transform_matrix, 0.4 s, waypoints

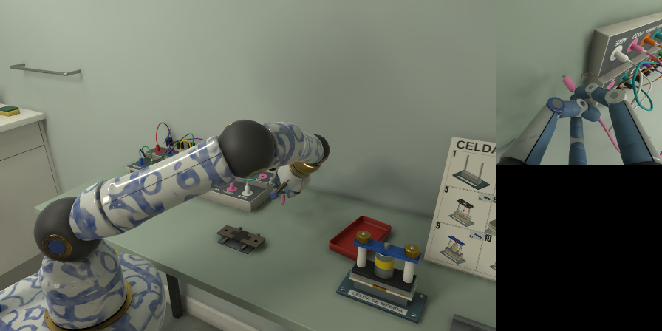R 652 -95 70, 38 54 -75, 44 60 66, 8, tips 0 22 117, 7 -3 140, -6 -3 139. Base. Camera -259 -603 626, 75 52 -41, 55 -83 -5
matrix: -0.812 0.441 0.382 0.652 0.583 0.604 0.544 -0.095 0.009 0.664 -0.747 0.070; gripper: 0.008; thumb: 0.000 0.022 0.117; index: 0.007 -0.003 0.140; middle: -0.006 -0.003 0.139
base: 0.000 0.000 0.000

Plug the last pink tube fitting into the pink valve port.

matrix: -0.846 0.343 0.409 0.687 0.534 0.535 0.655 -0.042 0.006 0.772 -0.635 0.082; gripper: 0.012; index: -0.009 -0.005 0.129; middle: 0.009 -0.003 0.131
